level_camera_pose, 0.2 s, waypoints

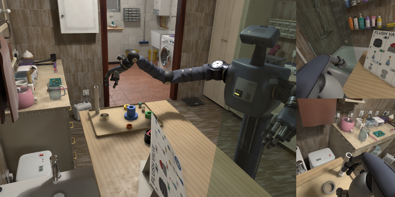R -208 498 1316, -19 93 -32, -85 0 52, 38, tips 15 20 124, 23 73 125, 6 73 125, -10 41 66, -21 39 59. L 428 434 678, -48 88 -3, 37 23 90, 92, tips 15 7 124, 23 -100 126, 6 -100 125, -10 -40 66, -21 -40 60. Base. Camera 727, 2 40 92, 100 -4 0
R448625579481593468415500552038t500500500i500500500m500500500r500500500l500500500 L607609419452588497537523590092t500500500i500500500m500500500r500500500l500500500 B500500500

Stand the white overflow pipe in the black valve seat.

R439624587478593470418499557038i500499500 Li500499500
